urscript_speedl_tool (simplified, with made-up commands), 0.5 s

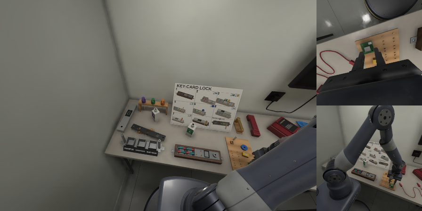R 541 707 214, -1 100 1, -99 -1 16, 32. Base. Camera 768, 0 73 68, 100 0 0

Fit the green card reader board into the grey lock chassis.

speedl(in_tool([0.001, -0.010, 0.011, 0.00, -0.01, -0.01]), a=5)
rq_move(182)
set_base([0.000, 0.000, 0.000])
